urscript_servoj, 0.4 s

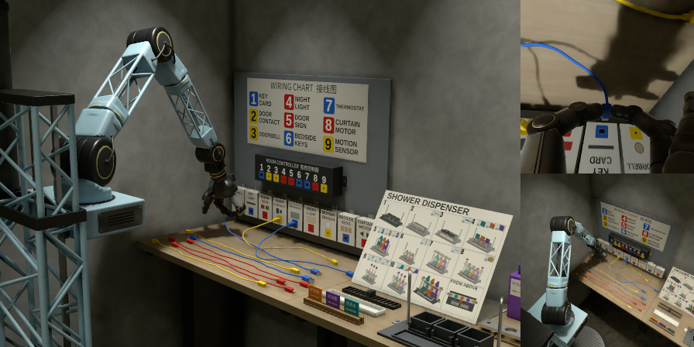R joints -27 47 -12 104 18 7 -87, 798 209 69, 40 2 -92, -1 100 2, 11, tips 0 -19 157, 30 124 157, 0 15 160, -30 110 168. Torso joints 511. Base. Camera -885 -1632 700, 69 70 -18, 71 -70 0
servoj([-0.4768, 0.8283, -0.2164, 1.8079, 0.3197, 0.1245, -1.5195])
rq_move(236)
set_thumb([0.000, -0.019, 0.157])
set_index([0.030, 0.124, 0.157])
set_middle([0.000, 0.015, 0.160])
set_ring([-0.030, 0.110, 0.168])
set_torso([0.511])
set_base([0.000, 0.000, 0.0000])

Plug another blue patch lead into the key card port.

servoj([-0.4659, 0.8388, -0.2147, 1.7795, 0.3194, 0.1416, -1.5152])
rq_move(255)
set_thumb([0.000, -0.012, 0.153])
set_index([0.030, 0.126, 0.156])
set_middle([0.000, 0.004, 0.154])
set_ring([-0.030, 0.117, 0.163])
